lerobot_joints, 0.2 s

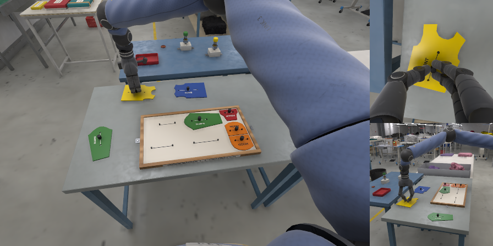R joints 104 -2 -118 65 -69 24 -31, 902 133 34, 0 0 -100, -99 -15 0, 1, tips 0 -13 176, 15 10 178, -15 11 178. Torso joints 612. Base. Camera 136 -13 605, 65 -10 -76, -15 -99 0
{"j1.pos": 103.5, "j2.pos": -1.9, "j3.pos": -118.5, "j4.pos": 64.5, "j5.pos": -69.0, "j6.pos": 24.2, "j7.pos": -30.9, "grip.pos": 0, "thumb_x.pos": 0.0, "thumb_y.pos": -12.6, "thumb_z.pos": 176.4, "index_x.pos": 15.2, "index_y.pos": 9.8, "index_z.pos": 177.7, "middle_x.pos": -15.2, "middle_y.pos": 11.4, "middle_z.pos": 178.2, "t1.pos": 612.1, "forward.pos": 0.0, "left.pos": 0.0, "turn_left.pos": 0.0}

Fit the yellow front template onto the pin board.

{"j1.pos": 104.8, "j2.pos": -1.7, "j3.pos": -117.9, "j4.pos": 65.0, "j5.pos": -70.0, "j6.pos": 24.9, "j7.pos": -31.0, "grip.pos": 0, "thumb_x.pos": 0.0, "thumb_y.pos": -8.7, "thumb_z.pos": 174.9, "index_x.pos": 15.2, "index_y.pos": 7.1, "index_z.pos": 176.7, "middle_x.pos": -15.2, "middle_y.pos": 7.8, "middle_z.pos": 176.7, "t1.pos": 612.2, "forward.pos": 0.0, "left.pos": 0.0, "turn_left.pos": 0.0}
